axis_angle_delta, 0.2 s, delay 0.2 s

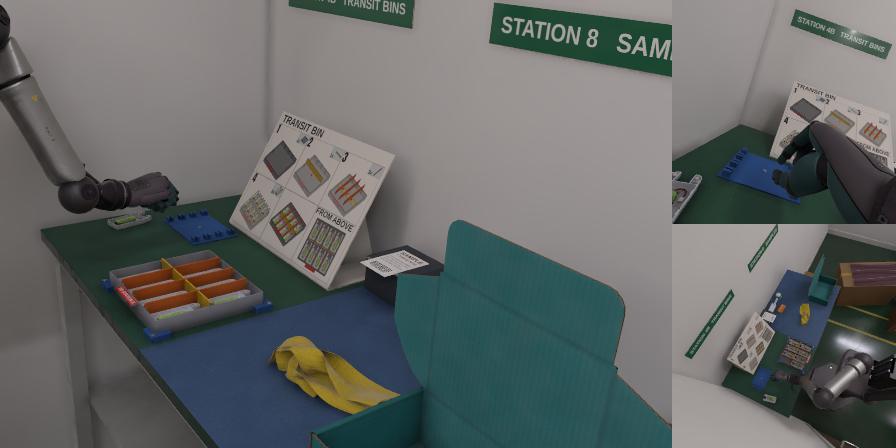R 557 282 86, 58 34 -74, 80 -9 59, 1, tips 16 35 124, 16 58 126, 6 44 74, -10 40 66, -21 39 59. Base. Camera -36 -1140 651, 56 74 -37, 81 -59 5

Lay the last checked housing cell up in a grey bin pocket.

position: 0.1 10.7 -0.9; rotation: -0.35 0.92 0.20 34.7; gripper: 0.1; thumb: 0.0 0.0 0.0; index: 0.0 0.0 0.0; middle: 0.0 0.0 0.0; ring: 0.0 0.0 -0.1; little: 0.0 0.0 0.0
base: 0.0 0.0 0.0
